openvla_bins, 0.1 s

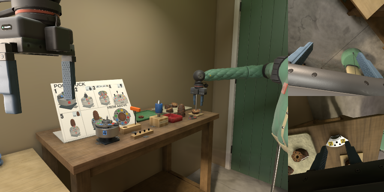R 408 58 1468, 1 99 15, 73 10 -67, 45. L -168 4 332, 1 99 16, 30 -15 94, 110. Base. Camera 350, -1 -99 -16

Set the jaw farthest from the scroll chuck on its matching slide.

129 134 129 128 126 127 103 128 128 128 128 128 128 255 128 128 128
